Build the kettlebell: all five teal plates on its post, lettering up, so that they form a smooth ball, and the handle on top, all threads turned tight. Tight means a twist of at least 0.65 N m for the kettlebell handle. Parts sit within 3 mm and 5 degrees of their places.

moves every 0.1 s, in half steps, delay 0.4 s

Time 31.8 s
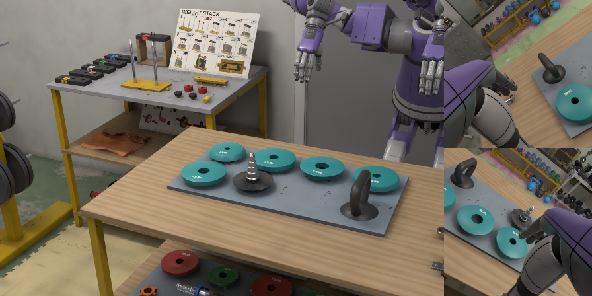C526 R568649682500600500453500412096t515488623i521606624m504606625r487607622e565606777 L638638617500600500547500588096t515512623i521394624m504394625r487393622e719612619

hold
B501499499
B504495496
B508490492
B513485488
B517480485
B521475482
B523471479
B526467475
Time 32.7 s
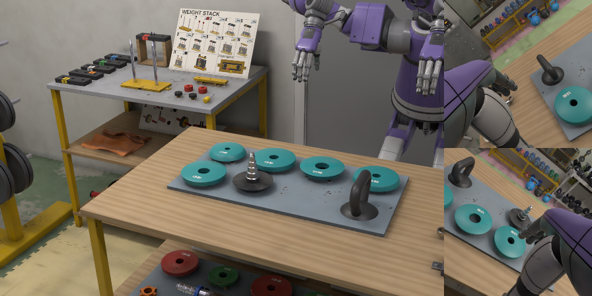C526 R566649682500600500452500412096t515488623i521606624m504606625r487607622e564606778 L635638617500600500548500588096t515512623i521394624m504394625r487393622e716612618

B528465473
B530463472
B531461470
B533460469
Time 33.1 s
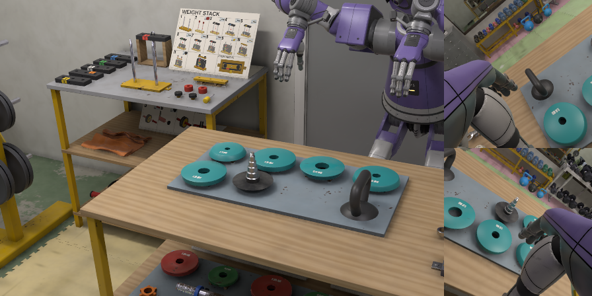C526 R551649685500600500447500415096t515488623i521606624m504606625r487607622e554606781 L616638617500600500552500585096t515512623i521394624m504394625r487393622e698612614

B533460469
B531461471
B531461471
B529464473
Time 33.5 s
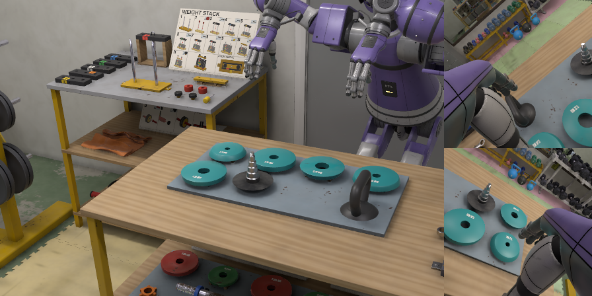C526 R529649693500600500441500419096t515488623i521606624m504606625r487607622e539606788 L588638619500600500559500581096t515512623i521394624m504394625r487393622e669612609

B527466474
B525469476
B522473479
B519477482
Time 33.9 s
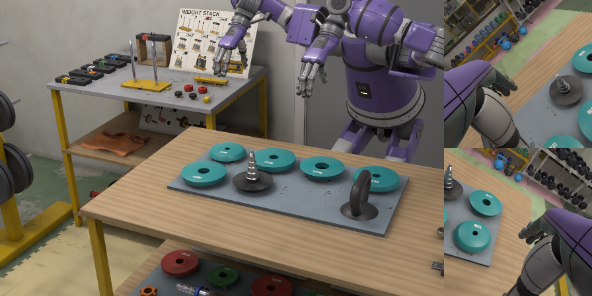C526 R504649702500600500434500425096t515488623i521606624m504606625r487607622e523606797 L557638624500600500566500575096t515512623i521394624m504394625r487393622e637612607

B515482486
B511487490
B507492494
hold
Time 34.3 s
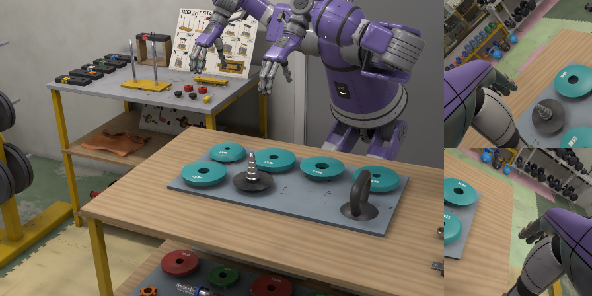C526 R484650713500600500428500430096t515488623i521606624m504606625r487607622e510606806 L531638630500600500572500570096t515512623i521394624m504394625r487393622e608612607

hold
hold
hold
hold
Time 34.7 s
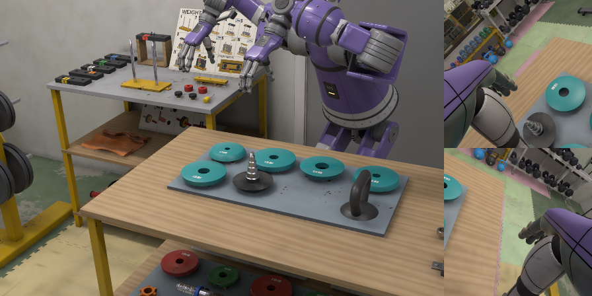C526 R478650716500600500427500432096t515488623i521606624m504606625r487607622e506606808 L522638633500600500573500568096t515512623i521394624m504394625r487393622e600612608

L502500499m500501500r500501500
L513500494503492497500t500494501i500506501m500506500r500506500
L527500488509484495500t500489501i500511501m500512500r500512500
L545500479516472492500t500488501i500512501m500512500r500512500e530494496
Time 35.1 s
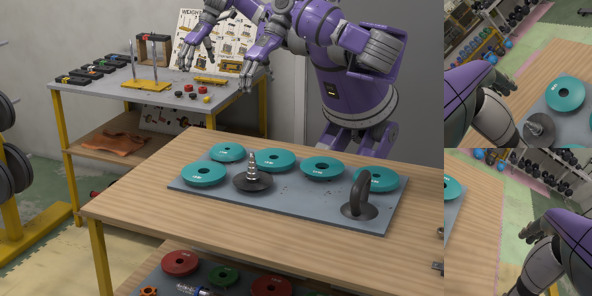C526 R478649716500600500427500432096t515488623i521606624m504606625r487607622e506606808 L523638633500600500573500568096t515512623i521394624m504394625r487393622e600612608

L561502467522462489500t500487500i500512500m500512500r500512500e550484498
L573504463527454488500t500488500i500511500m500512500r500512500e559492496
L580506462529452489500t500488500i500511500m500512500r500512500e562506493
L580508462530450493500t500499500i500501500m500504500r500506500
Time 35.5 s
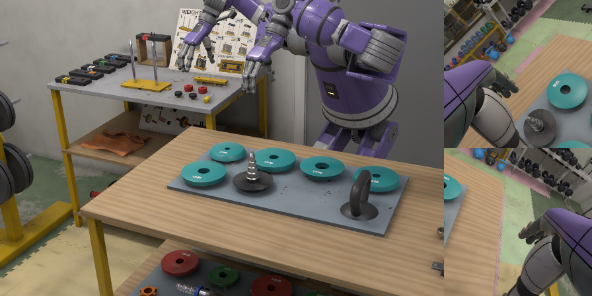C526 R478649716500600500427500432096t515488623i521606624m504606625r487607622e506606808 L525638632501600503570497572090t515506624i521401625m504400625r488400622e602612607

L582510461530450496500t500490500i500504500m500502500r500504500
L583514462532450497500t500499500i500502500m500502500
L583514462530450499500t500496500i500505500m500505500r500504500
L583520462530450501500t500499500i500501500m500501500
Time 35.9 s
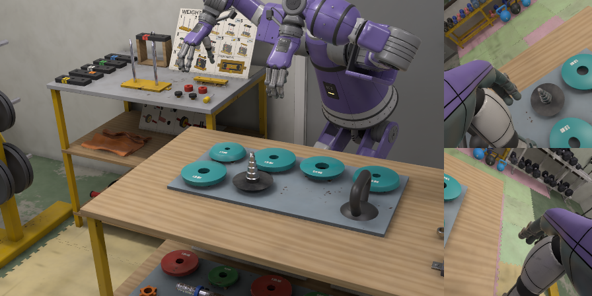C526 R478649716500600500427500432096t515488623i521606624m504606625r487607622e506606808 L539639625505597522544478587059t515491624i521416626m504416625r488416622e613611606

L583530462529450504500t501485498i500508499m500503499
L581546466529452507500t500499500i500502500m500502500
L580562468528452508500t500495500i500505500m500504500
L568574472522460508500t499506500i500498500m500501500
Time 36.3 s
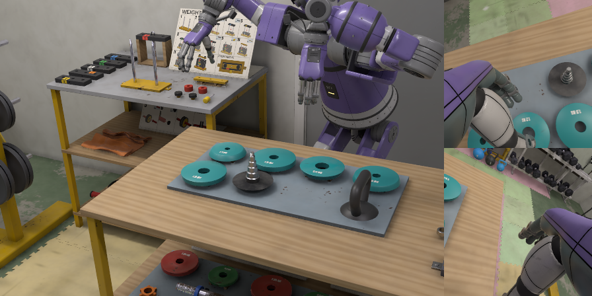C526 R478649716500600500427500432096t515488623i521606624m504606625r487607622e506606808 L556641618494590543511457590051t515486625i521420626m504420625r488420622e629617605

L555580478516468507500
L538568484512476505500t500504500m500499500
L525548490508484504500
L512528495
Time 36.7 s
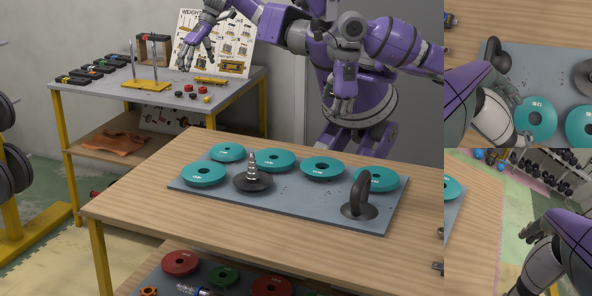C526 R478649716500600500427500432096t515488623i521606624m504606625r487607622e506606808 L572650611472579555484439578042t515480624i521424625m504423625r488422622e650627610

hold
hold
hold
hold
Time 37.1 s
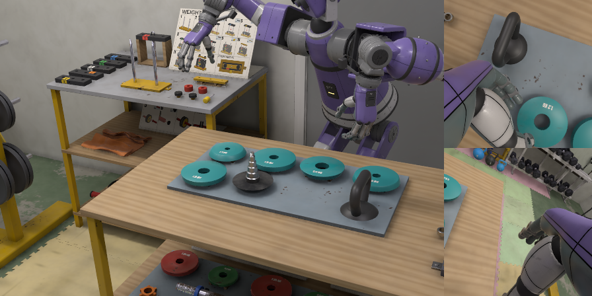C526 R478649716500600500427500432096t515488623i521606624m504606625r487607622e506605808 L580663608459571557473431567046t515484624i521423625m504423625r488422622e663632617

R497500497497500500500
R495500494494500499500
R491502489490500500500
R487502485484502500500
R485502479479500499500
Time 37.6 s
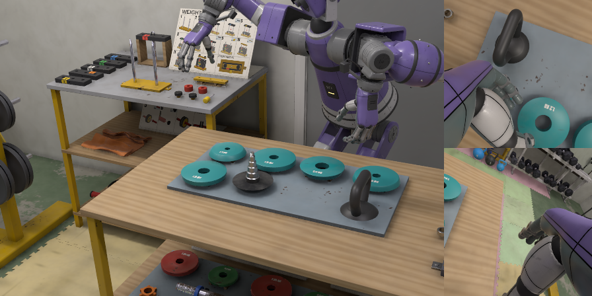C526 R478649716500600500427500432096t515488623i521606624m504606625r487607622e506605808 L581665608458571557473431567046t515484624i521423625m504423625r488422622e664633618

R483502473474500500500e485546504
R482502466472498500500e482550500
R481502456469496500500e476556496
R485500447466494500500e472562492
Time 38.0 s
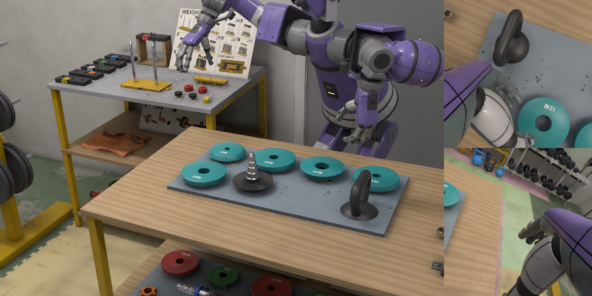C526 R476650714500600493426495432096t515488623i521606624m504606625r487607622e505609809 L581665608458571557473431567046t515484624i521423625m504423625r488422622e664633618

R492498437463492499500e468564483
R500496425460488499500e461564475
R509492414462484501500
R523486406460480502500e453558453
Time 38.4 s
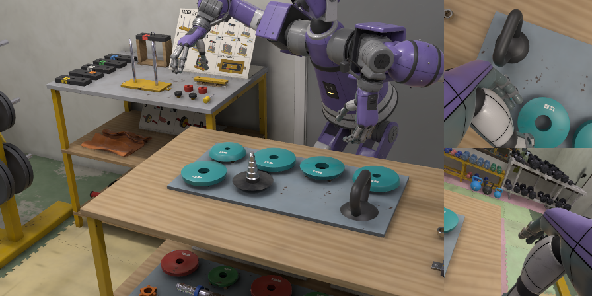C526 R472650706501597474427483434096t515488623i521606624m504606625r487607622e501619809 L581665608458571556473431567046t515484624i521423625m504423625r488422622e664633618

R539484397460474502500e453554440
R560478391460468505500e453544430
R580474387464462507500e449534417
R603472389466456510500e451522406
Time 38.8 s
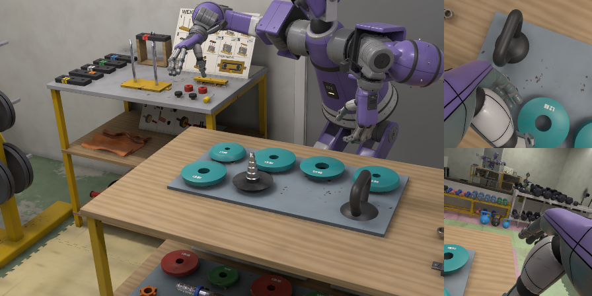C526 R472648690504586450433465435096t515488623i521606624m504606625r487607622e494632804 L580665608458571556473431567046t515484624i521423625m504423625r488422622e664633618

R630464390464448517500e451508397
R660442401455436530500e459494381
R681410427442426549500e467482376
R691394467429422564500e477478384
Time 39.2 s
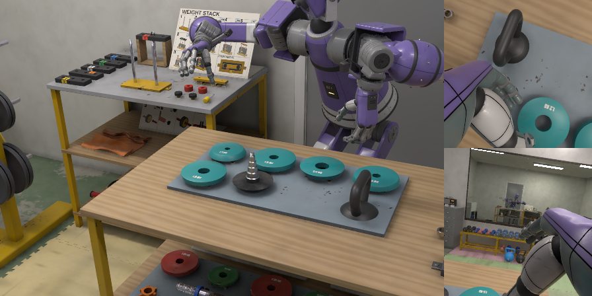C526 R484644668515571431449446433096t515488623i521606624m504606625r487607622e484642790 L580665608458571556472431567046t515484624i521423625m504423625r488422622e664633618

R693402507422420572500e487476391
R688430539423418577500e496474394
R671468559427420578500e505470397
R656508568431420583500e511470397
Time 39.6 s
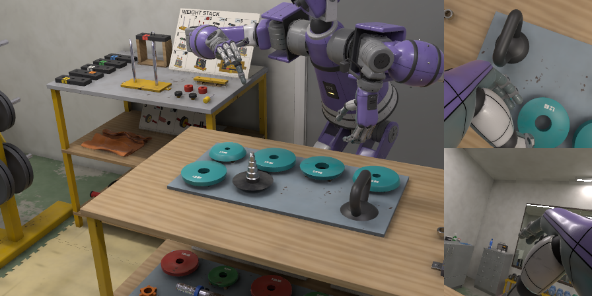C526 R521628646538550422502416446096t515488623i521606624m504606625r487607622e474640761 L580665608458571556472431567046t515484624i521423625m504423625r488422622e664633618

R629542567440424584500e518464402
R601572562446428589500e526460403
R570590546453434588500e531454412
R546604530462442589500e539448413
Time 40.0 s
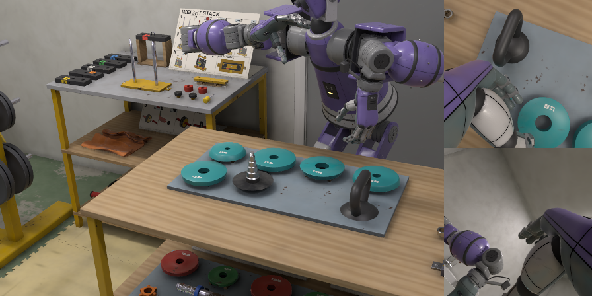C526 R556616653556537426558419504096t515488623i521606624m504606625r487607622e473635745 L581665608459571557472431567046t515484624i521423625m504423625r488422622e664633618

R524606514466450588500e546446418
R506606501472456588500e551448421
R491592489475464583500e553446433
R479582481475470580500e560448437
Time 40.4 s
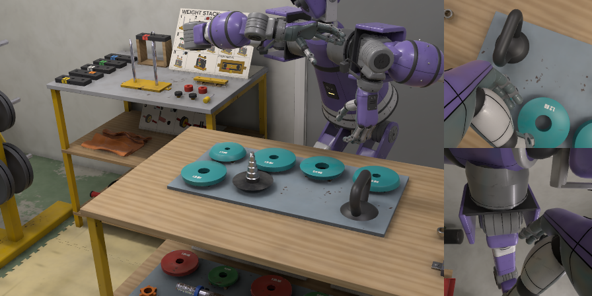C526 R578630665565549442574476562096t515488623i521606624m504606625r487607622e478627725 L581665608458571556472431567046t515484624i521423625m504423625r488422622e664633618

R473564473476476574500e556452448
R469546469475480567500e557456456
R469532469479482559500e550464463
R472522469481486552500e547470469
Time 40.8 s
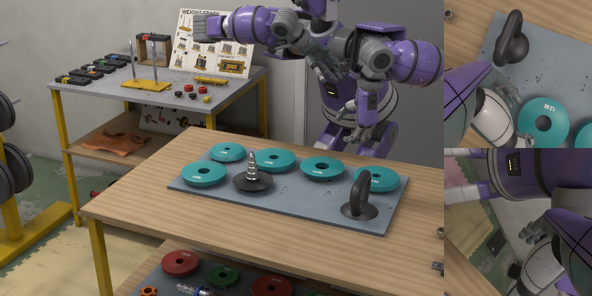C526 R579652666545572447547531582096t515488623i521606624m504606625r487607622e488616709 L581665608458571556473431567046t515484624i521423625m504423625r488422622e664632618

R477512472483490542500e542474476
R480506475484492537500e537474482
R485502482487492529500e528482487
R489502486491494520500e521488491
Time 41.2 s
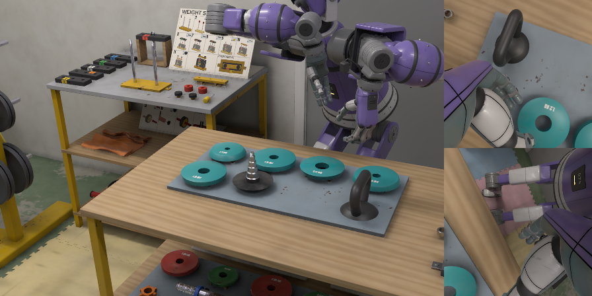C526 R572663660517578439511560579096t515488623i521606624m504606625r487607622e499608700 L581665608458571556473431567046t515484624i521423625m504423625r488422622e664633618

R495500491e511496494
R499498496498500504500e503498497
R500500500
hold
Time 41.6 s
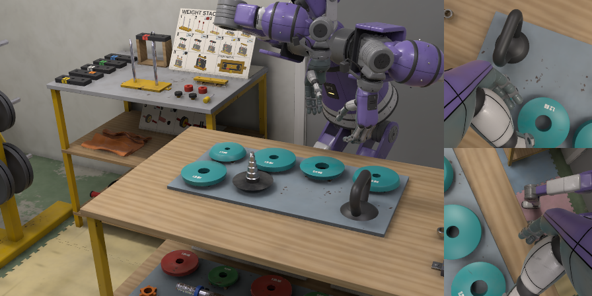C526 R567665654501573432488568572096t515488623i521606624m504606625r487607622e506603695 L581665608458571557473431567046t515484624i521423625m504423625r488422622e664633618

hold
R498502491t500502501i500498501m500497500r500497500 L492502499
R492504481t500508501i500492501m500492500r500492500 L483506498
R490508472t500511501i500489501m500488500r500488500 L478512495
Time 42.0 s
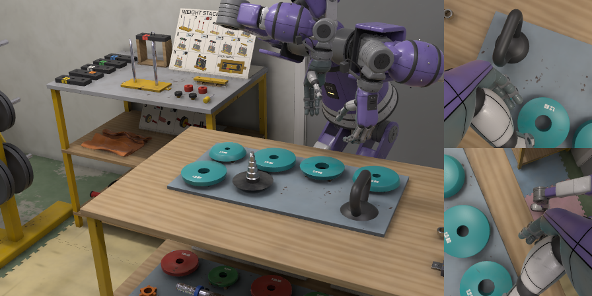C526 R566665653498571430483569571096t515488623i521606624m504606625r487607622e508603695 L581665608458571557473431567046t515484624i521423625m504423625r488422622e664633618

R489512468t500512500i500487500m500488500r500488500 L475516495
R488518463t500512500i500489500m500488500r500488500 L473526496
R484526459t500513500i500488500m500488500r500488500 L475536498500498500500
R485538463t500513500i500488500m500488500r500488500 L479544497
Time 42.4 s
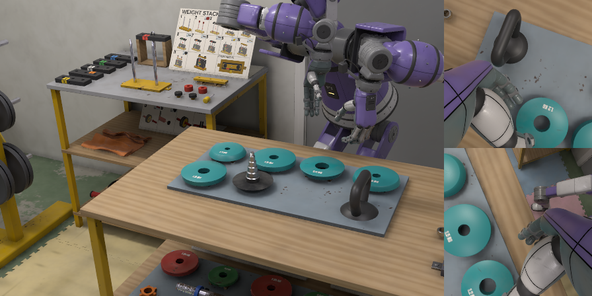C526 R566665651498571430483569571096t515491624i521602625m504603625r488603622e508603694 L579665608458571557473431567046t515484624i521423625m504423625r488422622e663633617

R489546471t500504500i500499500m500499500r500495500 L485550497
R492554478t501515498i500493499m500497499r500495500e493550485 L489554499
R495556481t500502500i500497500m500496500e492574481 L492554499
R497558487t500507500i500494500m500496500e489582483 L494550499
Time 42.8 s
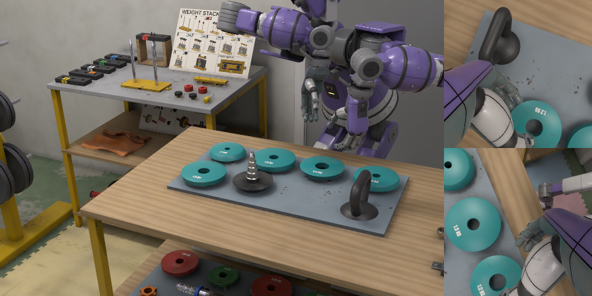C526 R563669644498572430484569571064t515507624i521586626m504587625r488587622e508607692 L574670607458571556472431567046t515484624i521423625m504423625r488422622e659633615

R498554491t501517497i500488498m500492499e494572489 L496546498
R498544494t500498500i500501500m500499500e495564494 L497538500
R497536497e493560498 L498532501
R499528498i500507501m500502501e499548498 L497524500
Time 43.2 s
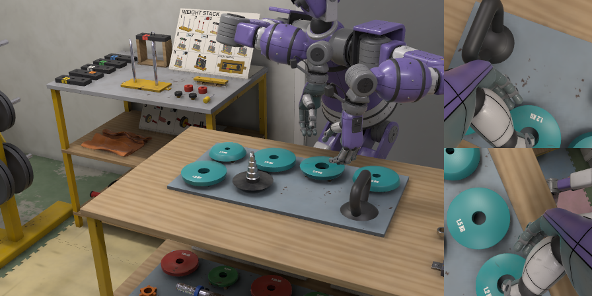C526 R561679639498572430483569571044t516520624i521577625m504580625r488579622e507617689 L571681606458571556472431567046t515484624i521423625m504423625r488422622e658635614

R499522498e500532500 L499518498
R500512497e500516500 L499510498
L501506502
hold
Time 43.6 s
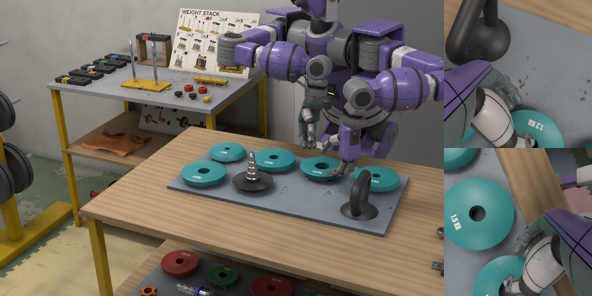C526 R560689637498571430484569571040t516521624i521575625m504577625r488578622e506631687 L570689606458571556472431567046t515484624i521423625m504423625r488422622e657636613

hold
R498510507t500503500i500497500m500497500r500497500 L500508497t500497500i500502500m500502500r500503500
R495520512t500505500i500495500m500495500r500495500e491526508 L501520494t500495500i500505500m500505500r500505500
R495528512i500495500m500495500r500495500e494546508 L500528497t500495500r500505500
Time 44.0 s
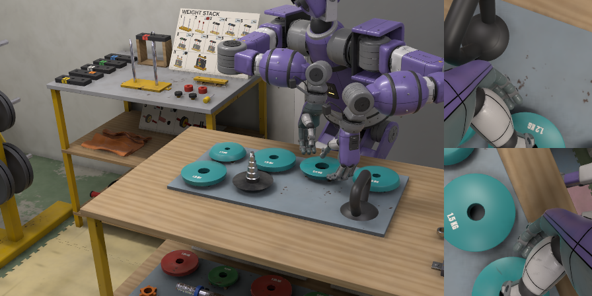C526 R560692637498571430483569571045t515517624i521577625m504577625r488578622e506636687 L570692606458571556472431567046t515484624i521423625m504423625r488422622e657636613

R498530507t500504500i500495500m500495500r500495500e495542507 L499532498t500496500i500505500m500505500r500505500
R500530503t500503500i500496500r500496500e498532504 L500532500t500496500i500504500m500504500
R500528500t500503500i500498500m500499500e498528504 L502528499i500502500m500501500
R500518500t500511498i500494499m500496499e500520503 L502516499t501488497i500506498m500503499r500501500
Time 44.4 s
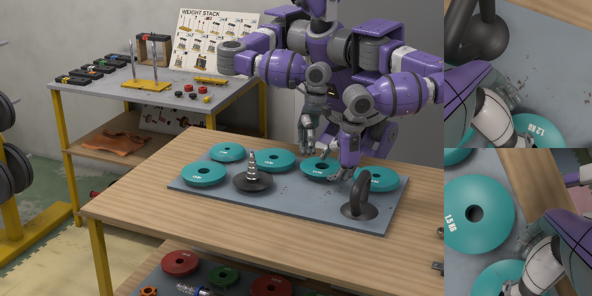C526 R560694638498571430484569571040t515519624i521575625m504575625r488575622e505638688 L570694606458571556472431567042t515481624i521425625m504425625r488425622e657636613

Rt499500500i500499500m500499500 Lt500499500i500501500m499500500
Rt500505499i500496499m500498500 Lt500493499i500504500m500501500
Rt500496501i500503500m500502500 Lt500490498i500506499m500503500
Rt500497501m500503501 L500502503t499504501i500498501m500498501
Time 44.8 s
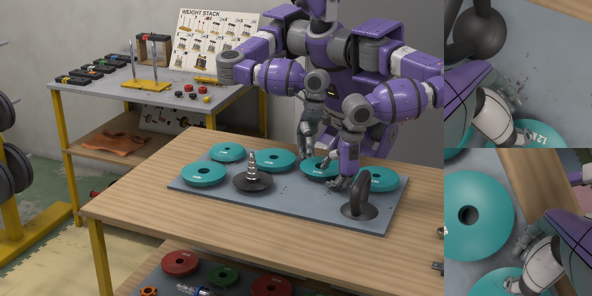C526 R560700639498571430484569571031t516523624i521570625m504570625r488570622e505645689 L570700606458571556472431567031t515477624i521430625m504430625r488430622e656638613

R501500494i500503501 L498502507
R502500490 L496500508i500495501m500496502
R506502479 L493500519m500496502
R510502471m499502500 L490502529
